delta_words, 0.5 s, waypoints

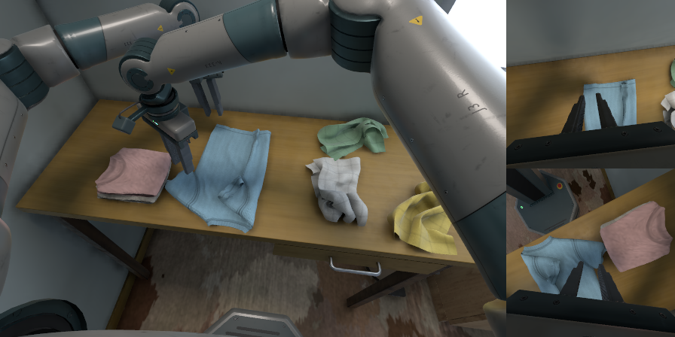R -170 487 380, 1 100 0, -76 1 65, 36. L -112 487 579, 18 98 -2, 98 -18 -12, 27. Base. Head 7 53. Camera 1413, 1 80 60, 100 -1 0

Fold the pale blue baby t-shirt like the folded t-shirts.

R right 6 up 2 near 1 tipaway 0 L right 6 up 2 near 2 tipaway 0 B499497500 E499500
